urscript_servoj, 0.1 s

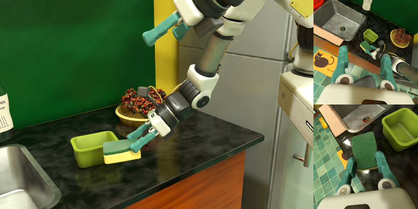R joints -45 54 -31 121 -13 -45 -147, 519 -50 105, 76 26 -59, 32 -95 0, 41. L joints 107 40 125 141 119 -17 32, 424 82 382, 70 -41 -59, -50 -86 0, 72. Torso joints 761. Camera 368 622 442, 13 -93 -33, -99 -13 -2
servoj([-0.7874, 0.9388, -0.5408, 2.1127, -0.2243, -0.7936, -2.5683]) # right
rq_move(109) # right
servoj([1.8609, 0.6979, 2.1893, 2.4527, 2.0746, -0.3011, 0.5528]) # left
rq_move(0) # left
set_torso([0.761])

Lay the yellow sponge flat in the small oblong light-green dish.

servoj([-0.6479, 0.8555, -0.5369, 2.0372, -0.5662, -0.6739, -2.4393]) # right
rq_move(112) # right
servoj([1.8605, 0.6968, 2.1892, 2.4523, 2.0746, -0.3009, 0.5534]) # left
